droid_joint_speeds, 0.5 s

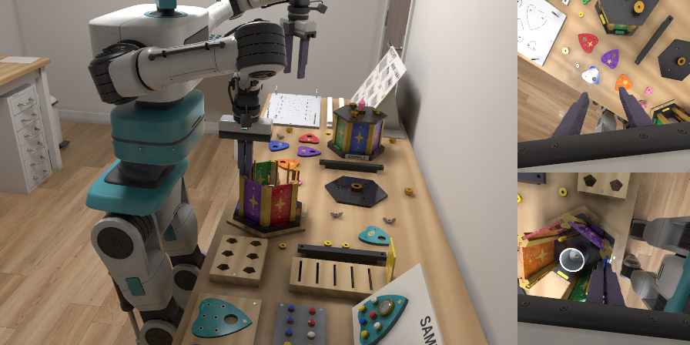R joints 108 12 -116 126 -88 63 18, 275 -32 107, 0 0 -100, -100 -3 0, 3. L joints 133 80 -112 115 -74 106 -100, 350 390 287, -1 0 -100, 69 -72 0, 61. Torso joints 394. Base. Camera 471 -1092 683, -13 88 -46, 99 17 4

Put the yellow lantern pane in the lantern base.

[0.06, 0.03, 0.08, 0.02, 0.10, 0.05, -0.04, 0.88, 0.00, 0.00, 0.00, 0.00, 0.00, 0.00, 0.00, 0.52, 0.000, 0.000, 0.000, 0.000]
